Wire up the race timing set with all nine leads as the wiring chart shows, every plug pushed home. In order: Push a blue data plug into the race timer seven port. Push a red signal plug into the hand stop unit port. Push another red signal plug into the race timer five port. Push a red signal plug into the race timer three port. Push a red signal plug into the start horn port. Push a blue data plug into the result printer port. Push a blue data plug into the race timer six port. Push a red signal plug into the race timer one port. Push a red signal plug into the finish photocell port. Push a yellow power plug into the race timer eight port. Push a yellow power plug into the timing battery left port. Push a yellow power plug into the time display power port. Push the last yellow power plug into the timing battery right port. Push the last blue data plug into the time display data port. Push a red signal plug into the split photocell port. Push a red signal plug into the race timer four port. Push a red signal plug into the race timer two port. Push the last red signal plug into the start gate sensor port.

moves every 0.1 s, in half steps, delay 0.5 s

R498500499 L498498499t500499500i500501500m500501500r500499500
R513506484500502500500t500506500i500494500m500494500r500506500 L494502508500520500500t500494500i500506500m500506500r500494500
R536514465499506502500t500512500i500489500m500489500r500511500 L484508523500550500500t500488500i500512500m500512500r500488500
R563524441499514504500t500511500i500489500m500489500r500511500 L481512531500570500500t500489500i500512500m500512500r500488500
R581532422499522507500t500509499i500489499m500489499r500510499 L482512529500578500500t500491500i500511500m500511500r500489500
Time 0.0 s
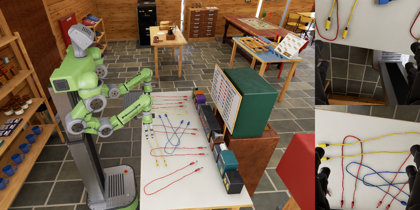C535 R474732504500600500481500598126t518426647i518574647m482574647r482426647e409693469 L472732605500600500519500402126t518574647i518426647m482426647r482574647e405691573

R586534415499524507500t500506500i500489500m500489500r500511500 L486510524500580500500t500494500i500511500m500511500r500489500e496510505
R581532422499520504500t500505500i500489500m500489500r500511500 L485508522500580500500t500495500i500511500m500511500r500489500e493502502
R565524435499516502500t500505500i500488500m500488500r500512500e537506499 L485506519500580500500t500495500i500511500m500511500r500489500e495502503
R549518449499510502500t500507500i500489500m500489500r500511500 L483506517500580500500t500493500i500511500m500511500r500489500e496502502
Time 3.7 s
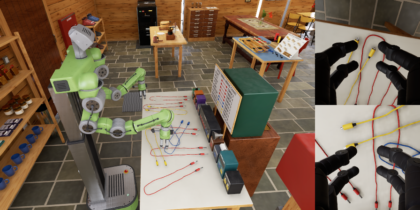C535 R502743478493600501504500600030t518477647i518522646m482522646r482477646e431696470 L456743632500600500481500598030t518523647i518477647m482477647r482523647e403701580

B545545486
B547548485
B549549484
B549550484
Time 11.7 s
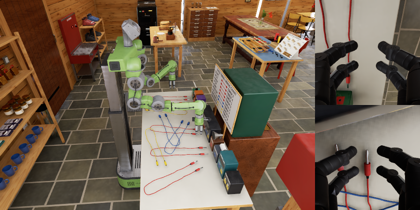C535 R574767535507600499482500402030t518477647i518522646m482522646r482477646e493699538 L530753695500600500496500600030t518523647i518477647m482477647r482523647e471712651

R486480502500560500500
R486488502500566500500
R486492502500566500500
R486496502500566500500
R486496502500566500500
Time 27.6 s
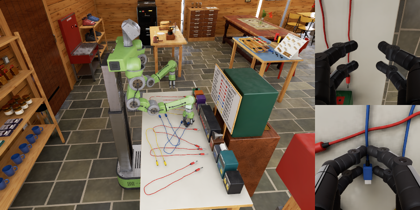C535 R556775565499600499411500545000t518493648i518506648m482516647r482484647e482714546 L530753695500600500496500600030t518523647i518477647m482477647r482523647e471712651

hold
R498496499
R498486499
R498462496
R500440490500506500500
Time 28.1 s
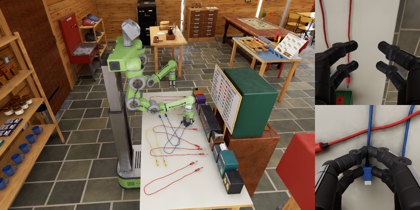C535 R556775565499600499411500545000t518496646i518505647m482512645r482487646e482714546 L530753695500600500496500600030t518523647i518477647m482477647r482523647e471712651

R507432469500528500500
R511438448500548500500
R514458434500560500500
R514478432500562500500
R513492433500562500500
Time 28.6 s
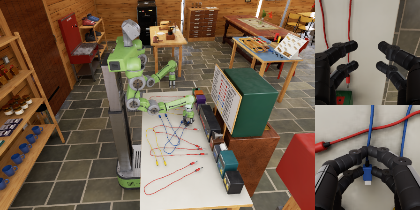C535 R556772564499600499411500545000t518496646i518505648m482512645r482487646e482713546 L530753695500600500496500600030t518523647i518477647m482477647r482523647e471712651

R513498436500562500500
R514500434498562499500
R518504433498560499500
R525514430500552500500
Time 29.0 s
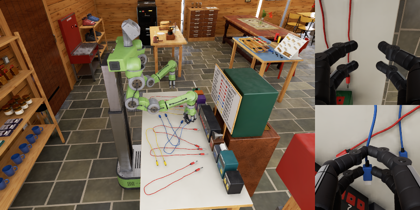C535 R558760555499600500428500569000t518496646i518505648m482512645r482487646e483709543 L530753695500600500496500600030t518523647i518477647m482477647r482523647e471712651

R531526433500542500500
R532532454498526499500
R526534480
R515522497
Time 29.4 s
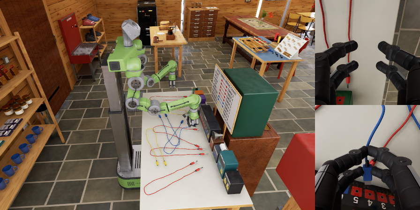C535 R561759542499600500465500594000t518496646i518505648m482512645r482487646e486710540 L530753695500600500496500600030t518523647i518477647m482477647r482523647e471712651

hold
hold
hold
hold
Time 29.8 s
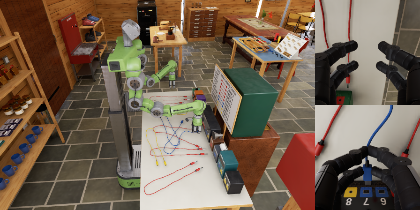C535 R567764529499600500496500600000t518496646i518505648m482512645r482487646e492712536 L530753695500600500496500600030t518523647i518477647m482477647r482523647e471712651

R501500498
R517502501500500503500
R533502504499500504500
R533498504
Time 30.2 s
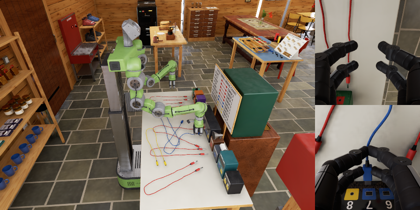C535 R570767529500600500496500600000t518497646i518505648m482512645r482487646e493712536 L530753695500600500496500600030t518523647i518477647m482477647r482523647e471712651

R523498503
R513498500500500500500
R508498499
R506498499
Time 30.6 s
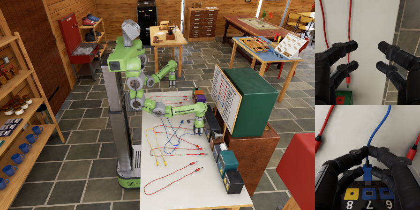C535 R571767529499600500496500600000t518497646i518505648m482512645r482487646e495712536 L530753695500600500496500600030t518523647i518477647m482477647r482523647e471712651

R506498499
hold
hold
R513496500
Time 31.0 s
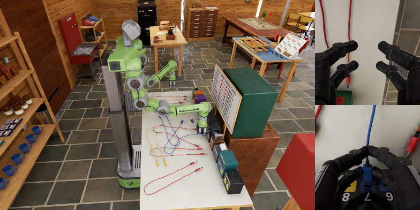C535 R577767529497600499496501600000t518497646i518505648m482512645r482487646e501709536 L530753695500600500496500600030t518523647i518477647m482477647r482523647e471712651

R521496499
R524494499
R523492500
R526492500t500536472
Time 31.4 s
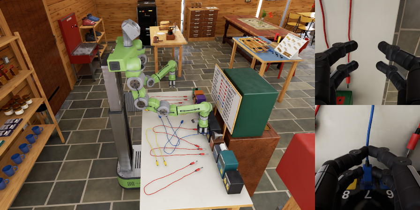C535 R578767529497600499496501600000t518497646i518505648m482512645r482487646e503709536 L530753695500600500496500600030t518523647i518477647m482477647r482523647e471712651

R526492500
R518494499
hold
hold
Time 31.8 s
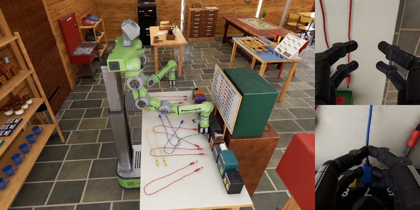C535 R579767529496600499496500600000t518497646i518505648m482512645r482487645e505708535 L530753695500600500496500600030t518523647i518477647m482477647r482523647e471712651

R506496499
R493496499
R493498499
hold
hold
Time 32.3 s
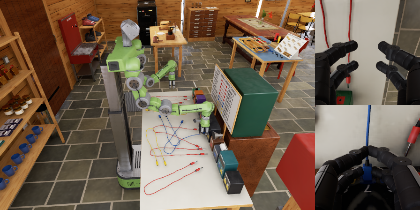C535 R581767529496600499496500600000t518497646i518505648m482512645r482487645e507707535 L530753694500600500496500600030t518523647i518477647m482477647r482523647e471712651

hold
R499498502t500535472i500449451m500453462r500548461
Rt500524482i500460468m500463475r500538475
Rt500501496i500490491m500488494r500513494
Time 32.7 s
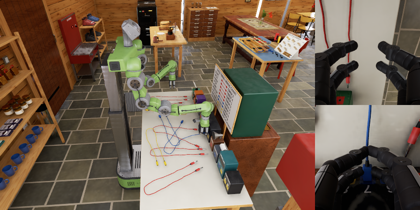C535 R580767530497600499496501600000t518497646i518505648m482512645r482487645e505708536 L531753695499600500496500600030t518523647i518477647m482477647r482523647e471712651

Rt500483501i500515499m500508501r500493501
R498496499t500482501i500518500m500512501r500490501
R498496499m500513502r500489501
R498492499m500508501
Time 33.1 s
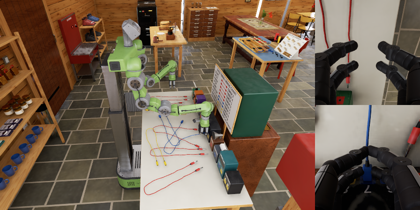C535 R580767530497600499496501600000t518497646i518505648m482512645r482487646e505708536 L530753695500600500496500600030t518523647i518477647m482477647r482523647e471712651

R497486500i500504500m500502500r500498500
R491470505
R477458515500502500500
R458462549500510503500m500499500r500501500e471492517 Le502502501
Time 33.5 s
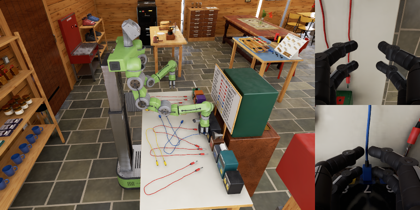C535 R580767530497600499496501600014t518484646i518513646m482517646r482482646e505708536 L530753695500600500496500600030t518523647i518477647m482477647r482523647e471712651

R442478582502522504500
R442502592502528507500
R449522582502530507500
R466536555502522504500
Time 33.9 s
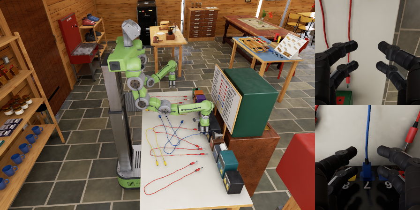C535 R580764530497600499496501600030t518477646i518523647m482524647r482476647e504707536 L530753695500600500496500600030t518523647i518477647m482477647r482523647e471712651

R483542527
R492528509502504501500
R496510502
hold
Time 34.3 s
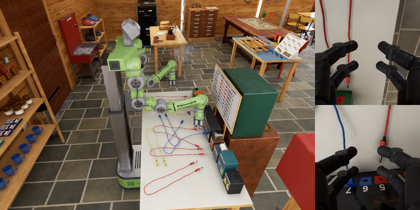C535 R570759544496600500509500600030t518477646i518523647m482523646r482477647e497708541 L530753695500600500496500600030t518523647i518477647m482477647r482523647e471712651

hold
R500520497500498500500t500502500i500497500m500498500r500503500e503516500
R498540496500496500500t500504500i500495500m500495500r500505500
R498544496t500504500i500495500r500505500
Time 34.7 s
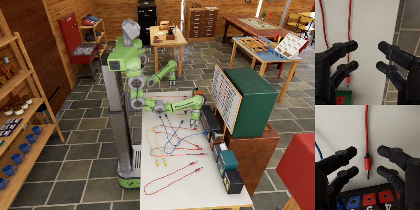C535 R566766552494600501519500598030t518477646i518523647m482523646r482477647e493713543 L530753695500600500496500600030t518523647i518477647m482477647r482523647e471712651

R500532497500498500500t500504500i500495500m500495500r500505500
R498524499t500504500i500495500m500495500r500505500
R497514500t500504500i500495500m500495500r500505500
R496512499t500504500i500495500m500496500r500505500
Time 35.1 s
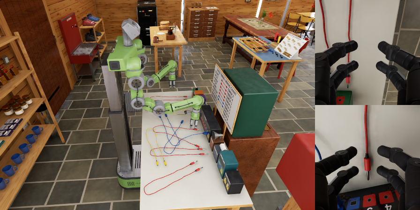C535 R565768552494600501519500598030t518477646i518523647m482523646r482477647e493714543 L530753695500600500496500600030t518523647i518477647m482477647r482523647e471713651

Rt500504500i500495500m500495500
Rt500504500i500495500r500505500
Rt500504500i500495500m500496500r500505500
Rt500504500i500495500m500501500r500500501
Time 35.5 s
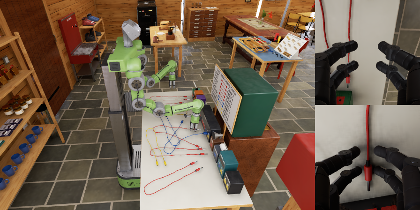C535 R566775551493600501517500598018t518483646i518517647m482517646r482483646e493717543 L530753695500600500496500600030t518523647i518477647m482477647r482523647e471713651

Rt500504500i500495500m500501500r500499500
Rt500504500i500496500r500499500
Rt500504500i500495499
Rt500505500i500494499m500502501r500499501
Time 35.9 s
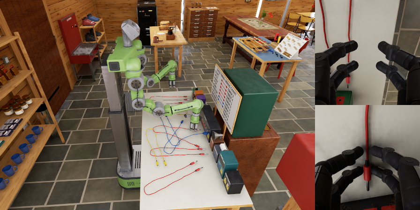C535 R566775551494600501517500598006t518488646i518510647m482513646r482485646e493717543 L530753695500600500496500600030t518523647i518477647m482477647r482523647e471713651

Rt500505500r500498501
Rt500506499
Rt500508496i500488495m500493498r500507498
R496510499t500521487i500470481m500474487r500527487
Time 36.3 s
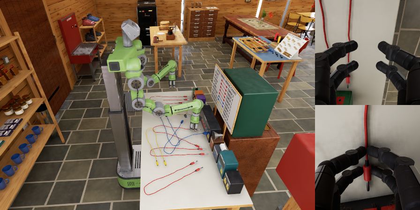C535 R566775551494600501517500598000t518492646i518506647m482513646r482485646e493717543 L530753695500600500496500600030t518523647i518477647m482477647r482523647e471713651

Rt500532477i500456464m500459472r500542473
Rt500535474i500452458m500457467r500544468
hold
Rm500458468
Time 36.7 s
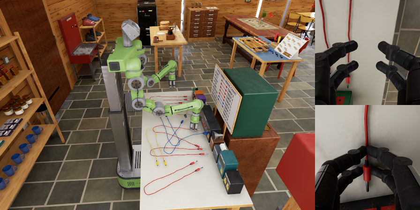C535 R566775551494600501517500598000t518494648i518505648m482513646r482485646e493717543 L530753695500600500496500600030t518523647i518477647m482477647r482523647e471713651

Rr500543469
hold
hold
R494500498
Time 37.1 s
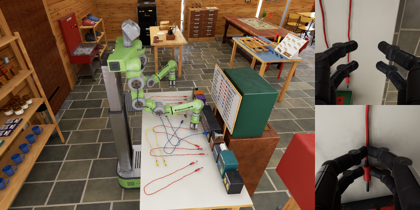C535 R566775552494600501517500598000t518496647i518505647m482510645r482487645e493717543 L530753695500600500496500600030t518523647i518477647m482477647r482523647e471713651

R494486498
R496458499
R495426509500498500500
R481410536500496500500
R466410568500492500500
R445438594500488500500
